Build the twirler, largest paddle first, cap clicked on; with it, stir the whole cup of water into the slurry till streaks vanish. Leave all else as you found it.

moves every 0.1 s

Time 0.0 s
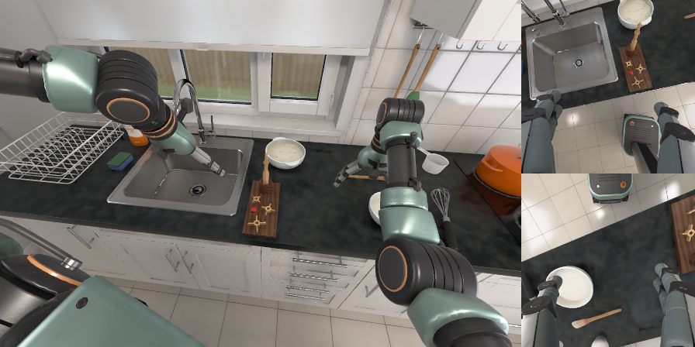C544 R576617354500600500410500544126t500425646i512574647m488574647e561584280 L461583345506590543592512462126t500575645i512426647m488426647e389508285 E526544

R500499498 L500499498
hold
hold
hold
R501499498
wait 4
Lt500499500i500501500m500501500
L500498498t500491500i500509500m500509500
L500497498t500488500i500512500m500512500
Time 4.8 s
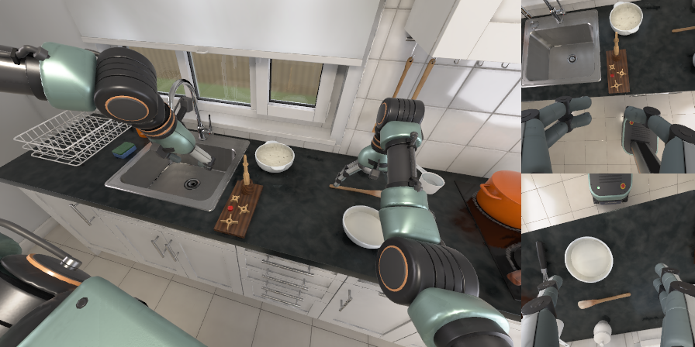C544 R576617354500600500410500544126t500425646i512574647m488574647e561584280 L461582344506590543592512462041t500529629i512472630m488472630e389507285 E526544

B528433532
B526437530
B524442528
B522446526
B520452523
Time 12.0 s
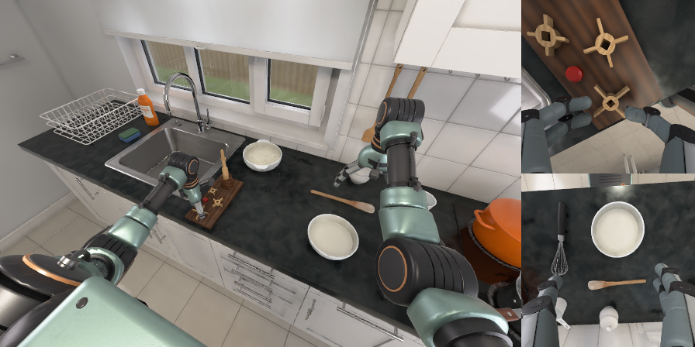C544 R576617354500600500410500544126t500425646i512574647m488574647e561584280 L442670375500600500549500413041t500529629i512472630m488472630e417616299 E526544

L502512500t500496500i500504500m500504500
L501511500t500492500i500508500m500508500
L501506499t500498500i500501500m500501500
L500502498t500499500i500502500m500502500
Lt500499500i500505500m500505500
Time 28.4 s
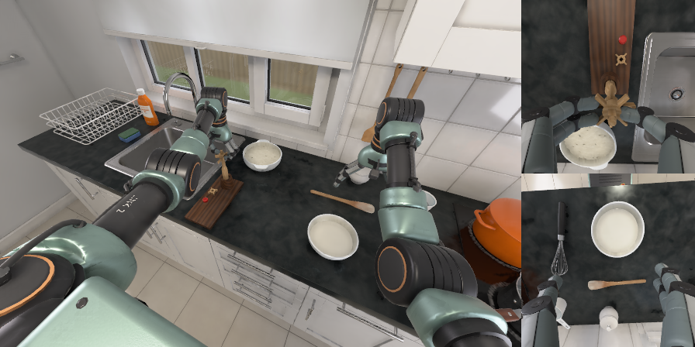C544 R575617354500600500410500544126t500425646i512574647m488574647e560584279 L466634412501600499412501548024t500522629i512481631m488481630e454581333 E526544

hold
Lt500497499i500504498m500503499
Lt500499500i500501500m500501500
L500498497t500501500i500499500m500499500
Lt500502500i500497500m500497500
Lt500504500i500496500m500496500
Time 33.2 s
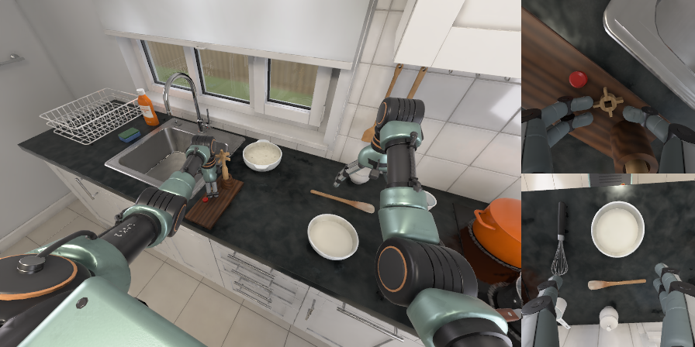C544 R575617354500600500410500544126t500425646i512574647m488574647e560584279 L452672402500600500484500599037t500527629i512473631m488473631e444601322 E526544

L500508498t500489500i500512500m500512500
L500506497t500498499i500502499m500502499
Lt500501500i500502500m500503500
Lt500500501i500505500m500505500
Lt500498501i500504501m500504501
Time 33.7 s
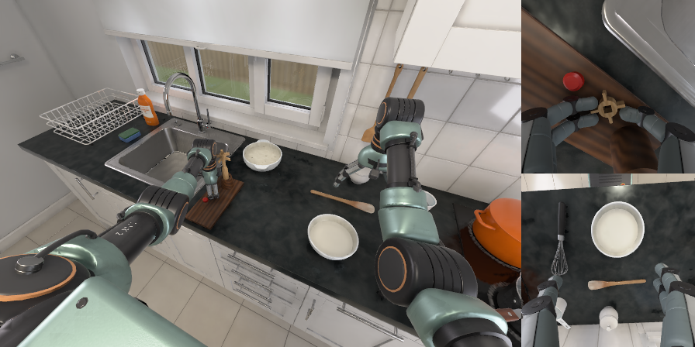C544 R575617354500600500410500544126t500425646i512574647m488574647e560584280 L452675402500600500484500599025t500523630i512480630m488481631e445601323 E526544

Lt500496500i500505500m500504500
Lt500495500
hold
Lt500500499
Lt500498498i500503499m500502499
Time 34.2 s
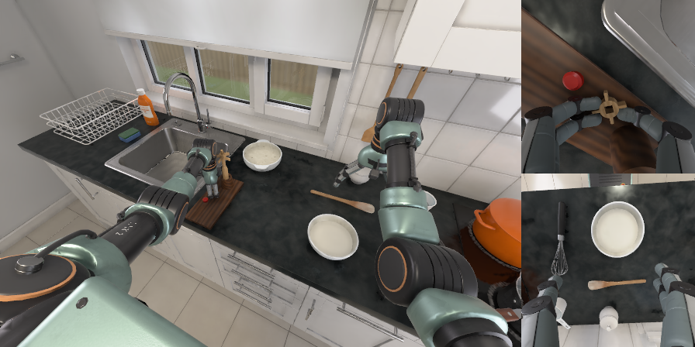C544 R575617354500600500410500544126t500425646i512574647m488574647e560584280 L452675402500600501484499599017t500519630i512484631m488485631e445601323 E526544

L500498497t500496497i500505498m500504498
L497492496
L495484494501499500500t500495498i500506498m500504499
L493472493503497500500
L494462492505494499500
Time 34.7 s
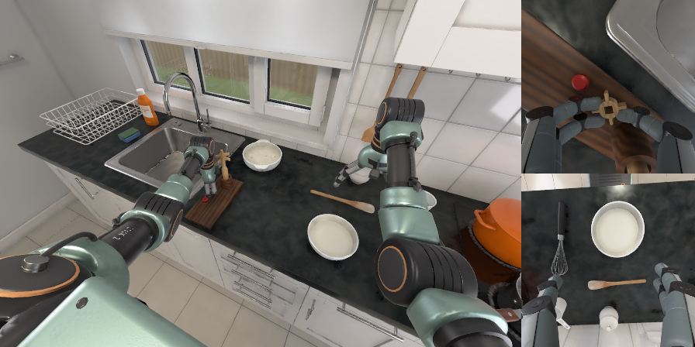C544 R575617354500600500410500544126t500425646i512574647m488574647e560584279 L451669400500600502483498598013t500517628i512485631m488490629e440605319 E526544

L497453494508491498500t500496499m500501500
L500446497511488497500t500498500i500505498m500500501
L502441499514487497500m500499501
L503438500514485497500t500499500i500504499
L506441502511484497500t500499500m500498501
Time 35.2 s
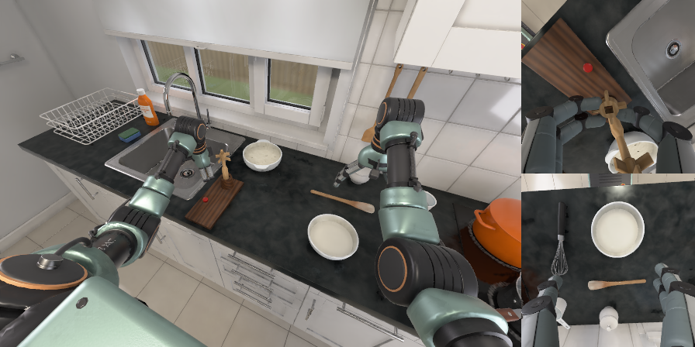C544 R575617354500600500410500544126t500425646i512574647m488574647e561584280 L450642400501597522462480590013t500518629i512485631m488490629e427608314 E526544

L510445508506482497500
L518456516498479497500t500499500
L525470522490479497500i500503498
L526482521487483498500t500499499
L521492516488488499500i500503499
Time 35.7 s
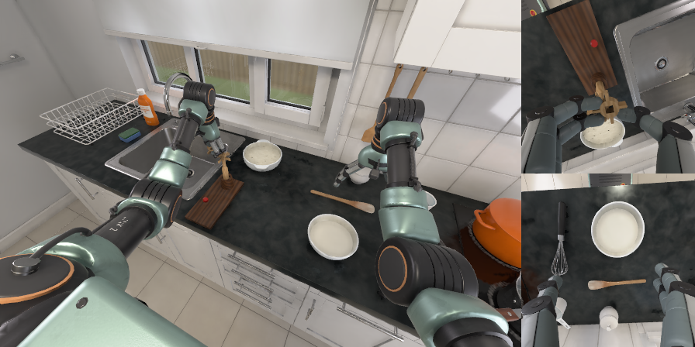C544 R576617354500600500410500544126t500425646i512574647m488574647e560584280 L459623408499599516434487574015t500519630i512485631m488488630e443595326 E526544

L516498513489490499500m500499500
L512499511491491499500i500502499
L510502508493493499500
L508503503495496499500
hold
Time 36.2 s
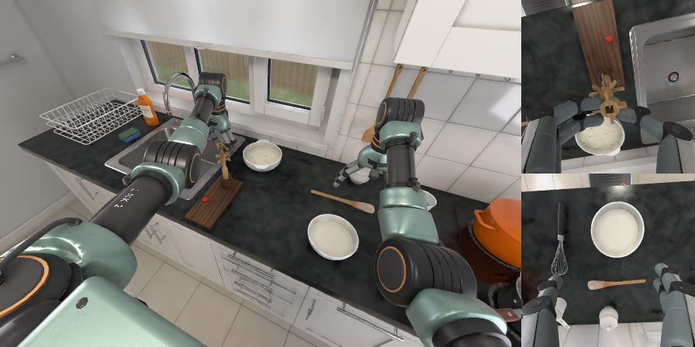C544 R575617354500600500410500544126t500425646i512574647m488574647e560584279 L466624414499600500424499565015t500519630i512485631m488487630e455575335 E526544

hold
hold
hold
hold
Lt500499500
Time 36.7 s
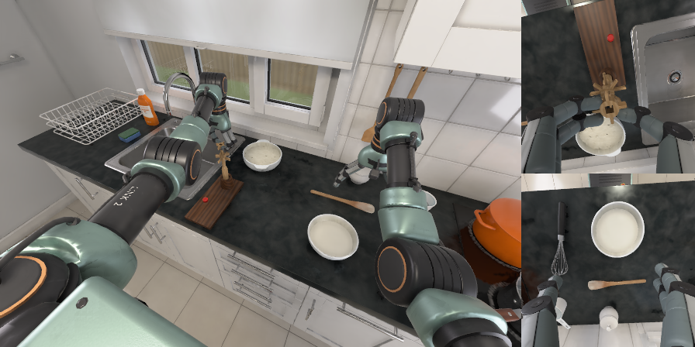C544 R575617354500600500410500544126t500425646i512574647m488574647e560584279 L466624414500600500424500565016t500519630i512485631m488487630e455574335 E526544

L500499496
L500499495
hold
hold
L500499497
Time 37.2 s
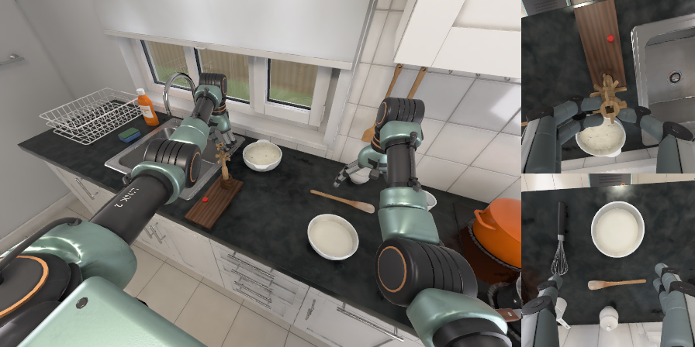C544 R575617354500600500410500544126t500425646i512574647m488574647e560584279 L466624414499600500424500565016t500519630i512485631m488487630e455576335 E526544

L500500497
L501502496
L501503496
L501504496
L500505496500501500500
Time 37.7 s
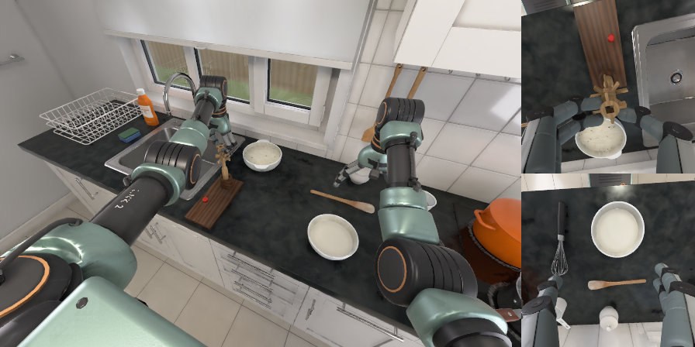C544 R575617354500600500410500544126t500425646i512574647m488574647e560584279 L466626413500600500424500565016t500519630i512485631m488487630e455577334 E526544

L500506496
L500506497
L500506497
L501506497
L501506497
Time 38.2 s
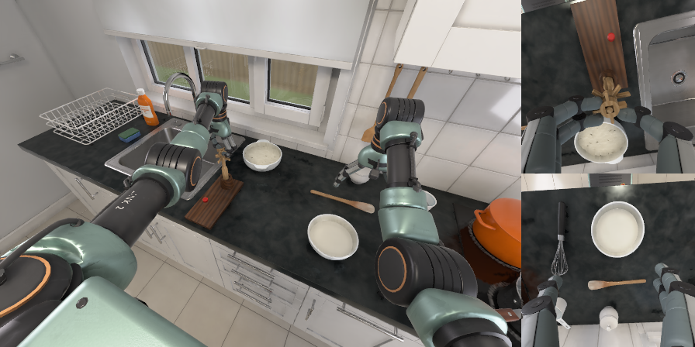C544 R575617354500600500410500544126t500425646i512574647m488574647e560584279 L466630413500600500424500565016t500519630i512485631m488487630e455578334 E526544

L500503497
hold
L500499496
hold
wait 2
Lt500499500i500501500
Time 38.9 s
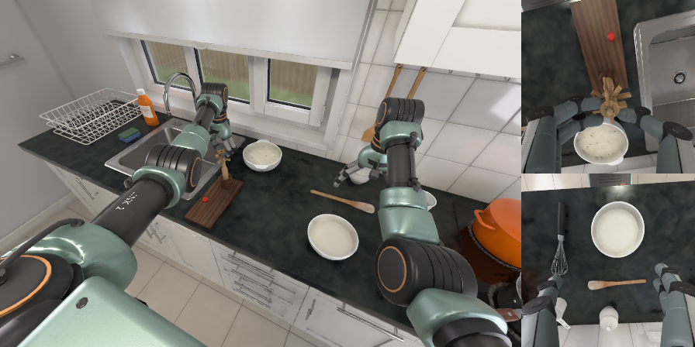C544 R575617354500600500410500544126t500425646i512574647m488574647e560584280 L466631413500600500424500565016t500519630i512485631m488487630e455578334 E526544

Lt500501500i500499500m500499500
Lt500503500i500498500m500497500
Lt500504500i500496500m500496500
Lt500505500i500495500m500495500
Lt500512501i500486500m500487500
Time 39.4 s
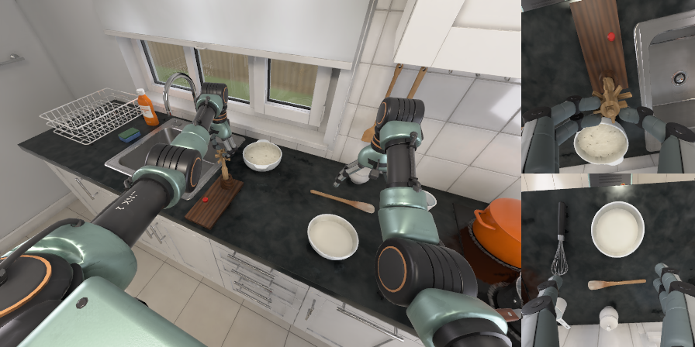C544 R575617354500600500410500544126t500425646i512574647m488574647e560584280 L466631413500600500424500565023t500522630i512482631m488484630e455578334 E526544

Lt500514500i500484499m500487500
Lt500513500i500485499
Lt500507500i500492500m500495500
Lt500499500i500501500
Lt500495500i500504501
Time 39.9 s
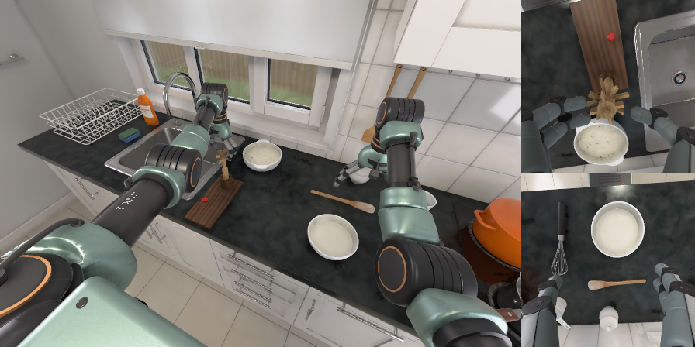C544 R575617354500600500410500544126t500425646i512574647m488574647e560584279 L466631413500600500424500565051t500536630i512466630m488471630e455578334 E526544

L500496497t500494500i500506500m500504500
L499490496501500500500t500489500i500505500m500505500
L498484494503500500500i500505500m500505500
L494486490505500500500t500494500i500505500m500504500
L490491486507500500500i500505500
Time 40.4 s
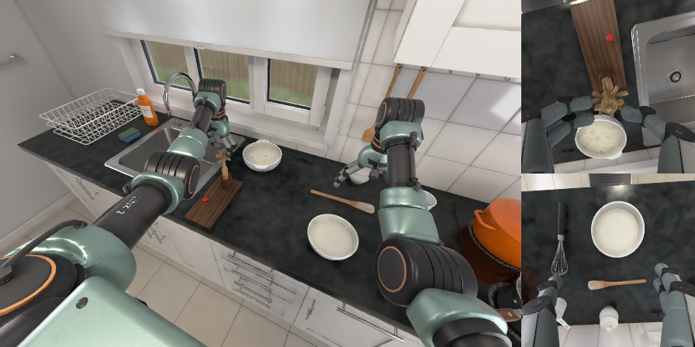C544 R575617354500600500410500544126t500425646i512574647m488574647e560584279 L464627412500600504424497565032t500524630i512474630m488476630e452584332 E526544

L487494483508500500500t500502499i500501500m500501500
L486498481509501500500t500502499i500501500m500501500
L482506477511501500500t500501500i500501500
L478513472512502500500t500497499i500503499m500503499
L476521470511502500500t500499500i500501500m500501500
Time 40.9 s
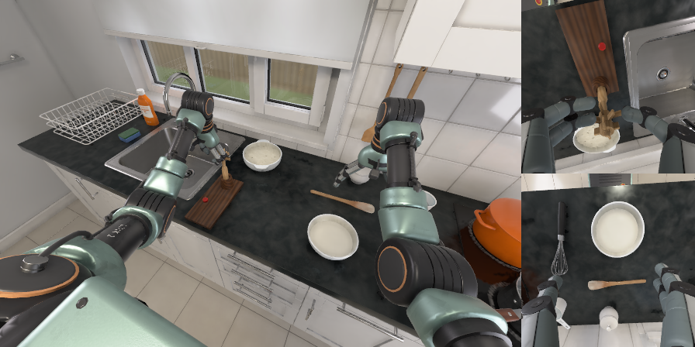C544 R575617354500600500410500544126t500425646i512574647m488574647e560584279 L456629402500598521425485565030t500525629i512477630m488478630e434604319 E526544

L476534472505502500500t500497499i500502499m500502499
L480547477497502500500t500500501i500500501m500499501
L485558483489502500500
L489560489485501500500
L493555492485501500500
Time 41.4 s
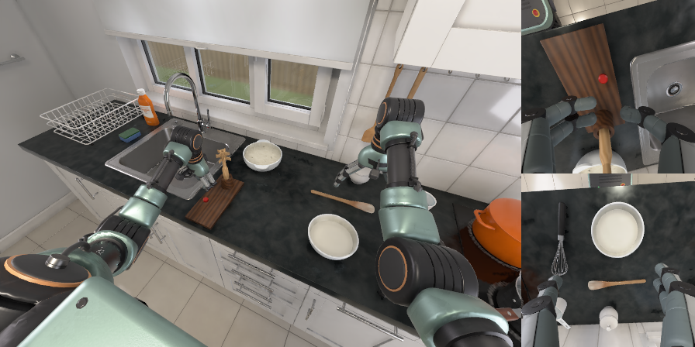C544 R576617354500600500410500544126t500425646i512574647m488574647e561584280 L446654392500599514428490568029t500524630i512477631m488478631e424611309 E526544

L494544493488501501500
L495531493491501501500
L497515495
L499505497499500500500
hold
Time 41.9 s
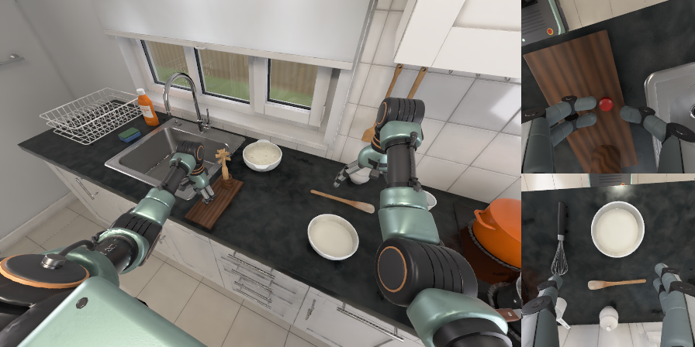C544 R575617354500600500410500544126t500425646i512574647m488574647e560584280 L444669390500600500428499570029t500524630i512477631m488478631e429611311 E526544

L501498499500500500500
hold
L501500499
L501503499
L502507499
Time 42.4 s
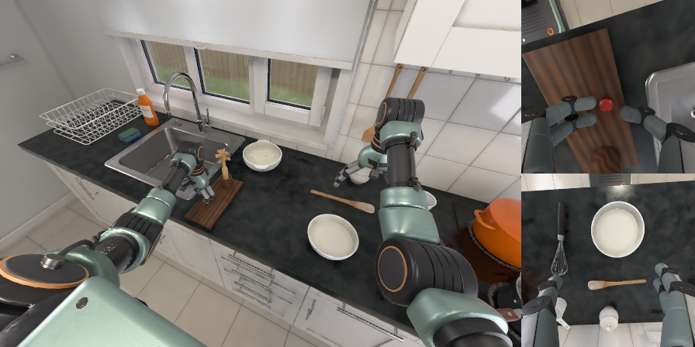C544 R575617354500600500410500544126t500425646i512574647m488574647e560584280 L444670390500600500428500570029t500524630i512477631m488478631e429611311 E526544

L503511499
L503512499t500493500i500507500m500507500
L502509499t500496500i500504500m500503500
L501505499t500498499i500502499m500502499
Lt500497500i500505500m500505500
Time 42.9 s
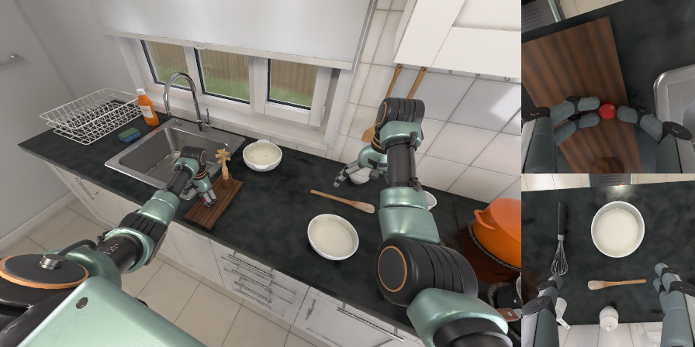C544 R575617354500600500410500544126t500425646i512574647m488574647e560584280 L445675390500600500428500570021t500520629i512482631m488482630e432612311 E526544

L500500498t500492500
Lt500497500
Lt500502500m500505500
Lt500501499i500502499m500502499
Lt500497497i500503498m500502498
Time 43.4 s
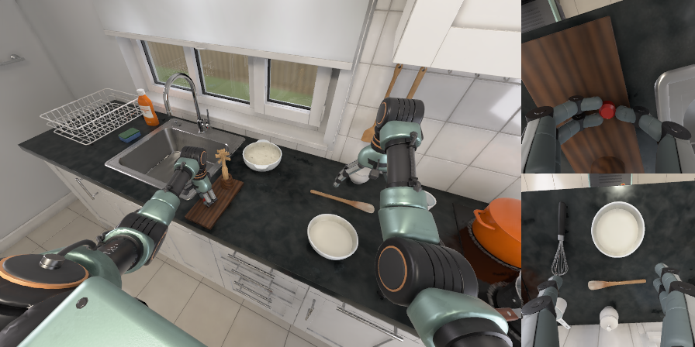C544 R575617354500600500410500544126t500425646i512574647m488574647e560584280 L445675391500600500428500570015t500518630i512485631m488487631e432612312 E526544

Lt500494497i500504498m500502498
hold
L500496499i500505499m500503499
L500490499
L501480499501501500500i500505498m500504499
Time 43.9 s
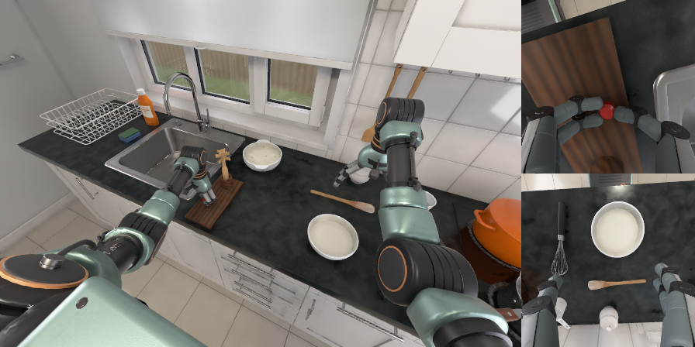C544 R575617354500600500410500544126t500425646i512574647m488574647e560584280 L445674391500600500428500570012t500515628i512486631m488487630e431612311 E526544

L503469500503501500500t500495499i500505498
L504460501506500500500
L506453503509500500500
L507449504512500500500
L508445505513500500500
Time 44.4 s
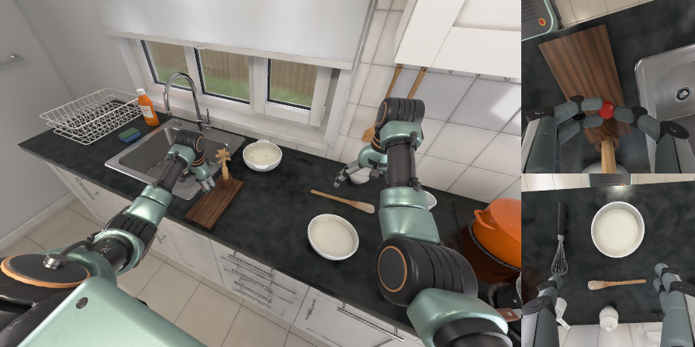C544 R575617354500600500410500544126t500425646i512574647m488574647e560584280 L447654393499599513429491570012t500515629i512485631m488487631e425611310 E526544

L509443506513500500500
L512443509510500500500i500506497m500504498
L516448516
L522459525497500500500
L526469529490500500500
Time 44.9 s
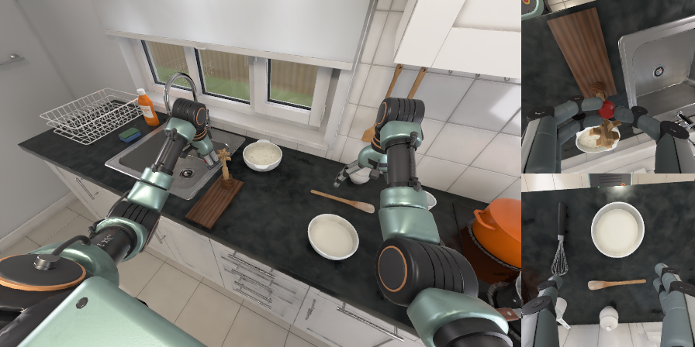C544 R576617354500600500410500544126t500425646i512574647m488574647e561584280 L454627401500597525429483568012t500515629i512485631m488487631e432605318 E526544

L523484524488500500500
L518492519489500500500
L514496516490500500500
L512498514491500500500
L510502509492500501500
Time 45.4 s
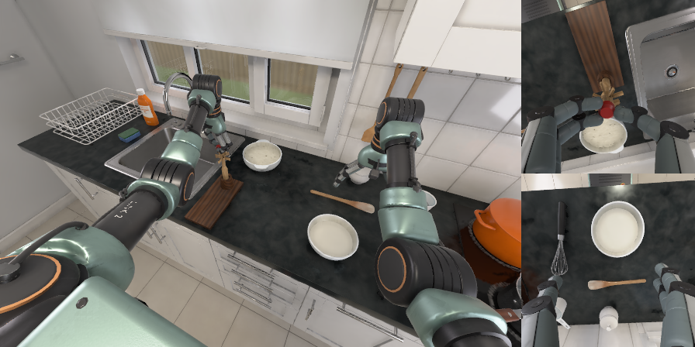C544 R575617354500600500410500544126t500425646i512574647m488574647e560584279 L463623411500600504429497570012t500515629i512485631m488487631e451584332 E526544

L507503504
hold
hold
hold
hold
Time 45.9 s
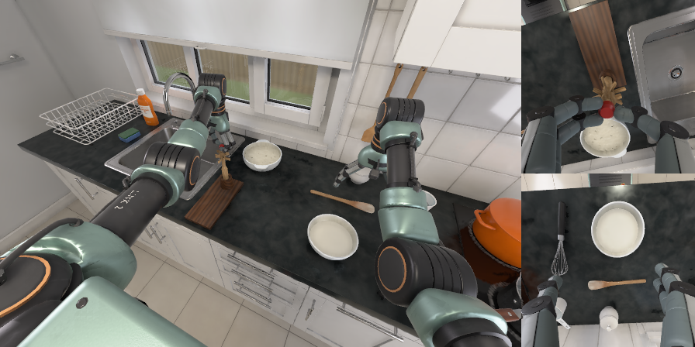C544 R575617354500600500410500544126t500425646i512574647m488574647e560584279 L465624413499600500429499570012t500515629i512485631m488487631e454578334 E526544

hold
L500500497499500500500
L499501497
L499502497
L499504496
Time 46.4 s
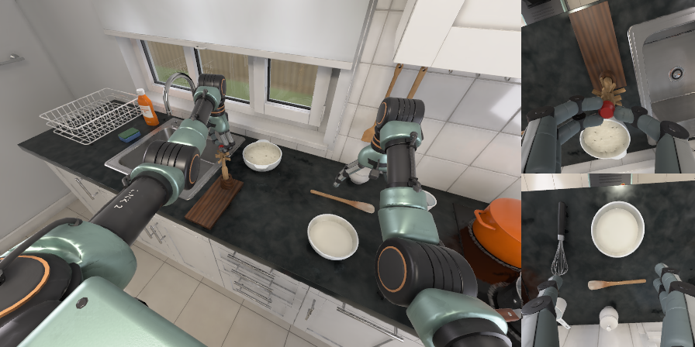C544 R575617354500600500410500544126t500425646i512574647m488574647e560584279 L464625413499600499429500570012t500515629i512485631m488487631e454577334 E526544

L499504496
L500504497t500497498i500505497m500503498
Lt500499499i500502499m500501499
Lt500501500i500499500m500499500
Lt500502500i500497500m500498500
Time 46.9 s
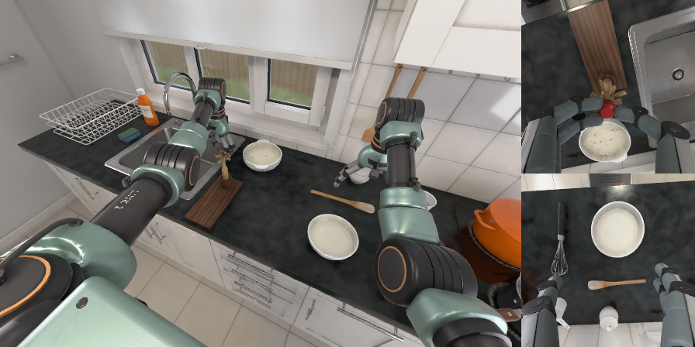C544 R575617354500600500410500544126t500425646i512574647m488574647e560584279 L464627413499600499429500570013t500516629i512485631m488486630e454578334 E526544

Lt500503500i500496500m500496500
Lt500504500i500495500m500495500
Lt500504500m500494500
L500499497m500496500
hold
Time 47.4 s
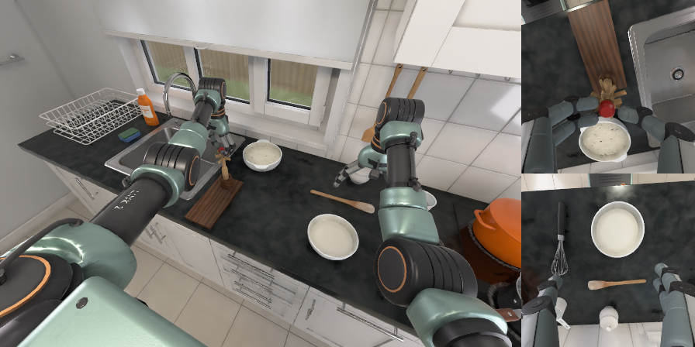C544 R575617354500600500410500544126t500425646i512574647m488574647e560584279 L464627413499600499429500570024t500521629i512480631m488480631e454578334 E526544

hold
hold
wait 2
L500495496
L501492496t500494500i500505499m500504500
L501489496m500505500
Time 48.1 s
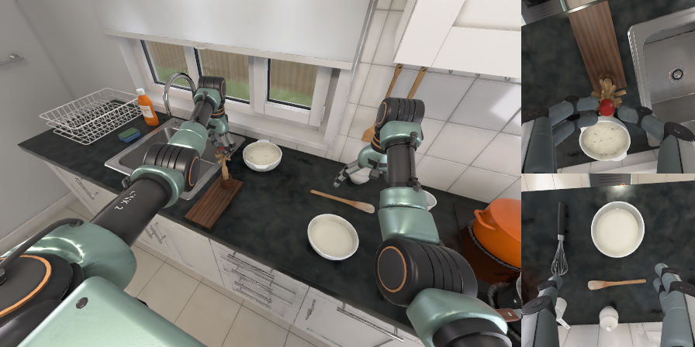C544 R575617354500600500410500544126t500425646i512574647m488574647e560584279 L464626413499600499429500570020t500519630i512481631m488481631e454578334 E526544

L501488496500500499500t500494500i500505500m500505500
L501490496i500505500m500505500
Lt500498500i500505500m500505500
Lt500498500i500505500m500505500
Lt500497500i500505500m500505500
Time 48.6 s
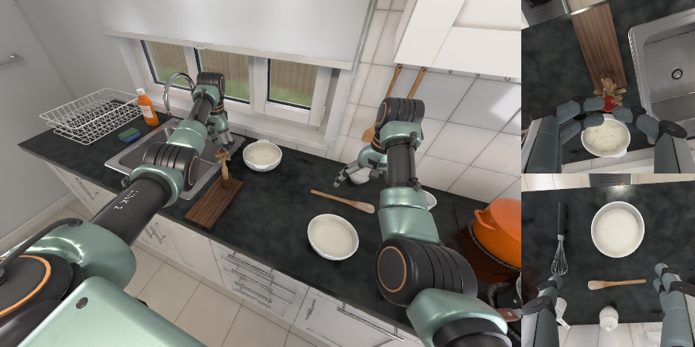C544 R575617354500600500410500544126t500425646i512574647m488574647e560584279 L465623412500600499429501570008t500514630i512489631m488488631e453578334 E526544

Lt500496500i500505500m500505500
Lt500496500i500505500m500505500
Lt500496500i500505500m500505500
L501498498t500496500m500504500
Lt500496500
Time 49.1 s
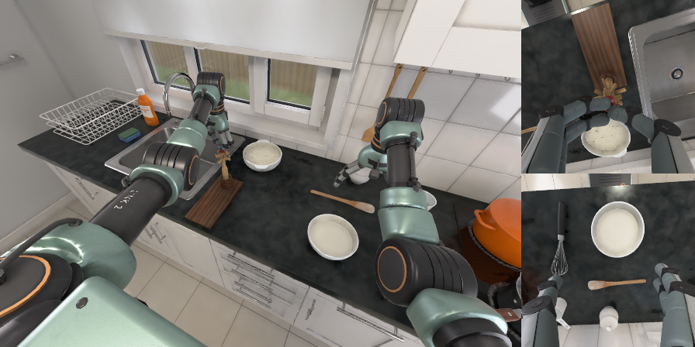C544 R575617354500600500410500544126t500425646i512574647m488574647e560584279 L465623412500600499429501570000t500508630i512495631m488495631e454577334 E526544

Lt500499499i500502499m500502499
Lt500497497i500504498m500503498
Lt500495496i500505497m500505497
L500500497t500491493i500508495m500508495
L500503497t500494496i500505497m500505497
L501506497t500499500i500501500m500501500
L501508497t500501501i500499501m500499501
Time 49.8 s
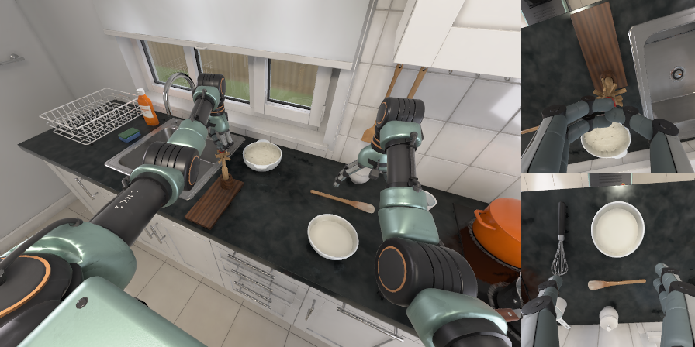C544 R575617354500600500410500544126t500425646i512574647m488574647e560584279 L465625412500600499429501570000t500505628i512498629m488498629e454578334 E526544

L501509497
L500512496t500497499i500502499m500502499
L500516497500500501500t500490494i500507496m500508495
L499519498t500484489i500512492m500513491
L499519498i500512493
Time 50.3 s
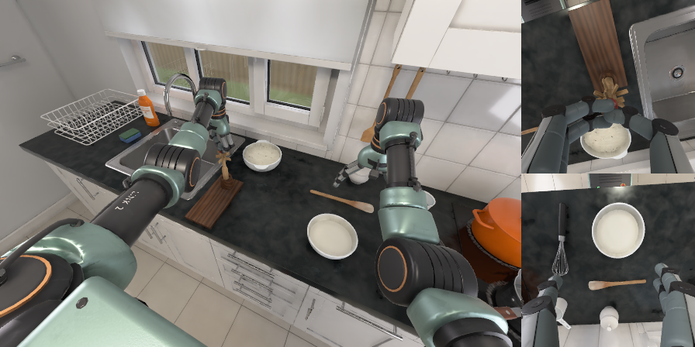C543 R575617354500600500410500544126t500425646i512574647m488574647e560584281 L465627414500600501429499570000t500503624i512500626m488500627e454579336 E526544

L498518498t500487493i500511496m500511494
Lt500489494i500510497
L498515498
L498509498t500491496i500507499m500507497
L498499498t500501501i500497503m500497501
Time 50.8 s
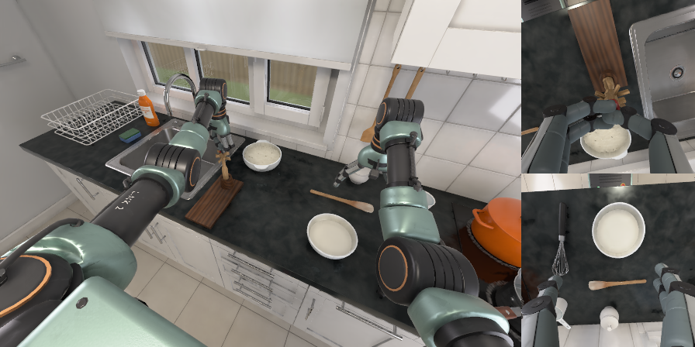C543 R575617355500600500410500544126t500425646i512574647m488574647e560584281 L465627414499600501429499570000t500502624i512501625m488501626e454578336 E526544

L498488498501500500500t500512505i500486505m500486504
L498477498507500499500t500516505i500485504m500485503
L499472495511500499500t500514505i500486503m500486503
L500475493512500498500t500507502
L501483494510500499500
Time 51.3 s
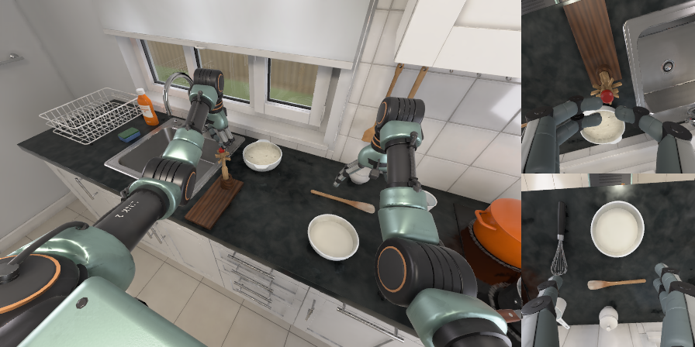C544 R575617353500600500410500544126t500425646i512574647m488574647e560584279 L465618412501599513429492570016t500518630i512484630m488484630e450587330 E526544

hold
hold
hold
hold
hold
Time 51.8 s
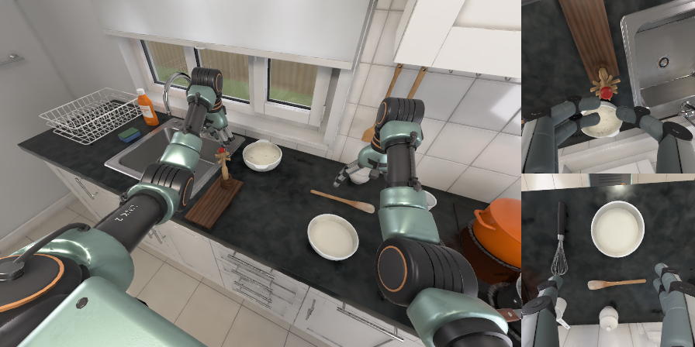C544 R575617354500600500410500544126t500425646i512574647m488574647e560584279 L465616412501599517429489569018t500518630i512483631m488483631e449589330 E526544

hold
Lt500507506i500494506m500494506
Lt500523515i500476515m500476515
Lt500541517i500457517m500457517
Lt500545509i500452508m500452508
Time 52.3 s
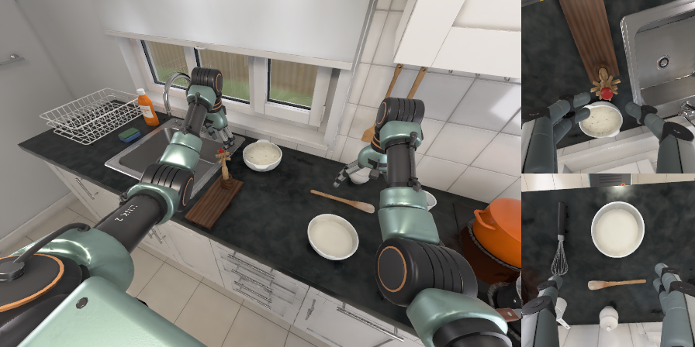C544 R575617354500600500410500544126t500425646i512574647m488574647e560584280 L465616412501599517429489569064t500541645i512459646m488459646e449589330 E526544

Li500467501
Lt500518497
Li500495499
Lm500498500
hold
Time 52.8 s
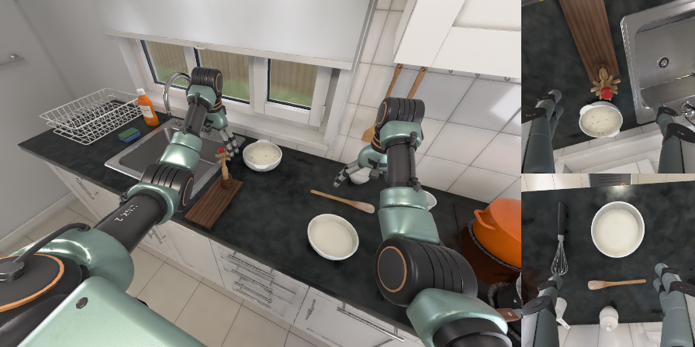C544 R575617354500600500410500544126t500425646i512574647m488574647e560584280 L465616412501599517429489569126t500574645i512427647m488427646e449589330 E526544

R501500498t500504500i500496500m500496500 L500499498501500500500t500495500i500504500m500505500
R505502498501503500500t500512500i500488500m500488500 L501500497504499501500t500487500i500512500m500512500
R510505498502508501500 L501502496508498502500t500488500m500511500
R519510497506516502500t500503501i500499501m500499501 L502505494515495504500t500491499i500510499m500511499
R528513496510523502500t500513502i500491502m500491502 L502508493520491505500t500494500i500510500m500511500
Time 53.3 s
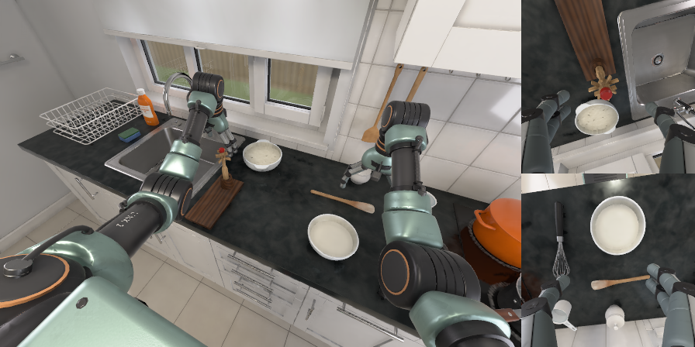C544 R579619354499600503416497554111t500436646i512564647m488564647e562587278 L465618412498596528427479565105t500561645i512439647m488440647e447596326 E526544

R540517492514532503500t500500499i500497499m500497499 L503515489525484503500t500495500i500511500m500511500
R549516488517537503500t500500498i500499498m500499498 L504519488529478500500t500495500i500511500m500512500
R555515482518539503500t500498499i500502499m500502499 L505526485532473495500t500494500i500511500m500511500
R557510479518538502500t500516501i500489501m500489501 L505530484534471491500t500492500i500511500m500512500
R557506476516537502500t500499500i500499500m500499500 L504533484534472487500t500491500i500511500m500511500
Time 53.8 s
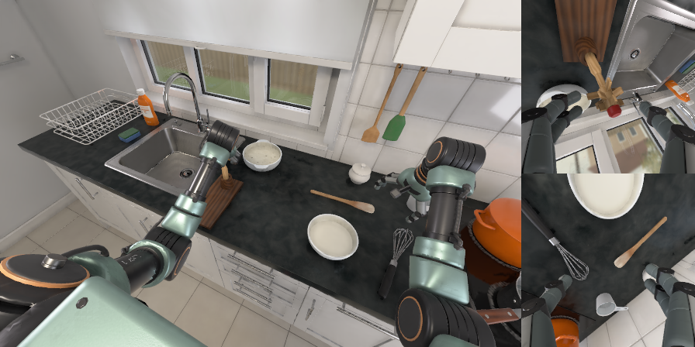C544 R604627348506595531464473589099t500442646i512558647m488558647e572606264 L466629407481571567409461515079t500552646i512456647m488457647e446621303 E526544

R557504474516536503500t500496499i500502499m500502499 L504536484534474484500t500491500i500505500m500505500
R556501472516535503500 L504537484533480484500t500491500i500505500m500504500
R556499470516535503500 L504537484531487485500t500491500
R553495469517534505500 L503531486525496489500t500499500i500504500m500504500
R549494469518533506500i500501500m500501500 L502525488520501493500t500489498i500512498m500511498
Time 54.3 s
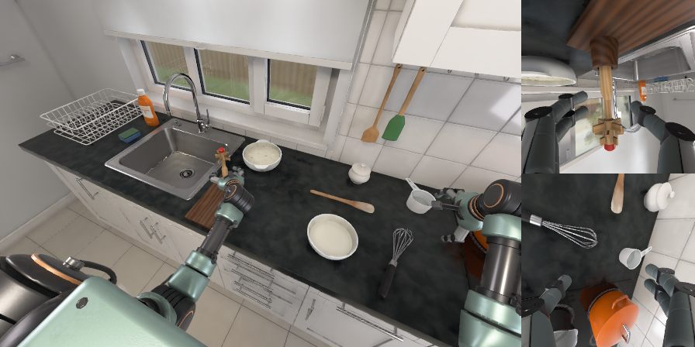C544 R633627335525584547523447582105t500438646i512560646m488560646e587617245 L468646400471535589404492472059t500540646i512464647m488464647e449633277 E526544

R540492472518530507500 L501518492513503496500t500496499i500503499m500502499
R529492478517525507500 L500510495507503497500t500498500i500498500m500497500
R516493485513516505500 L499504498
R506495491508509503500 L498501499501501500500
L499499500501500500500i500498500
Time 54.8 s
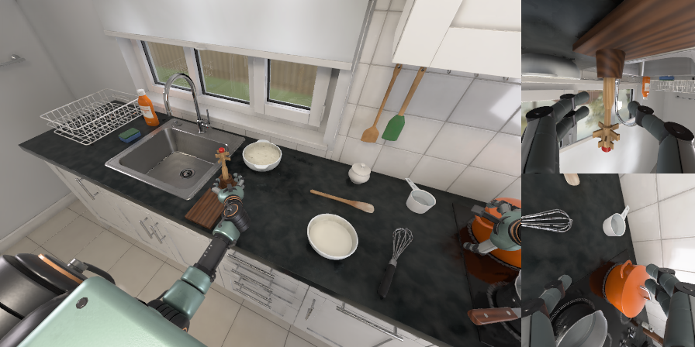C543 R647624325537574556554434552105t500438646i512561646m488561646e596619229 L468652398476525594403499476054t500537645i512465647m488465646e448634272 E526544

R499498499
R499499499500500500500
R499499499
hold
hold
R499498498 L498499500
